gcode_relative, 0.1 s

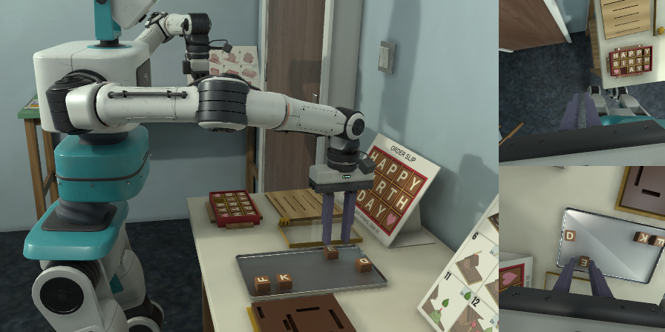R 579 -212 55, -1 0 -100, -98 -22 1, 33. L 260 260 218, 0 0 -100, 16 -99 0, 14. Base. Camera 335 -1200 562, 5 94 -33, 100 -5 2

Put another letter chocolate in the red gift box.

T1 G91 G1 X16.0 Y-15.7 Z-0.4
